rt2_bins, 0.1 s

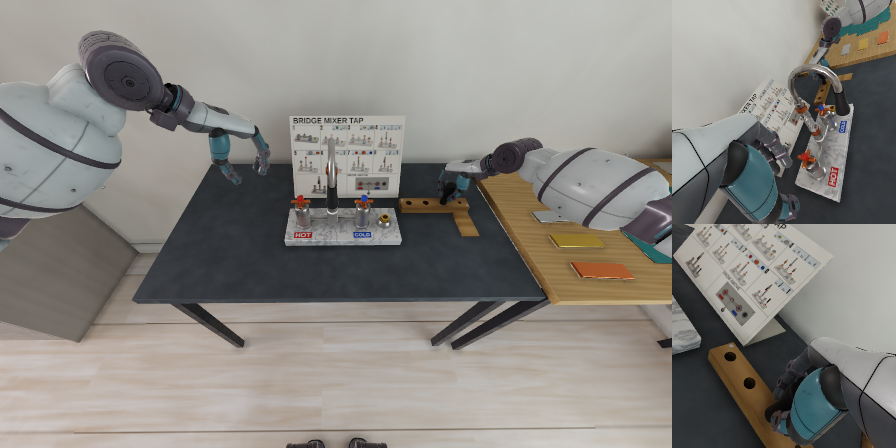R 818 -407 856, 0 0 -100, 91 41 0, 14, tips 22 38 153, 34 72 155, 9 71 155. L 645 212 1084, 0 0 -100, -71 70 0, 40, tips 21 -28 153, 34 -88 155, 9 -88 155. Base. Head 0 50. Camera 204 0 1413, 64 0 -77, 0 -100 0

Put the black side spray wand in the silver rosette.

0 128 128 130 128 128 128 255 128 128 128 128 128 128 128 128 128 128 128 128 128 128 128 169 128 128 128 128 128 128 128 128 128 128 128 128 128 128
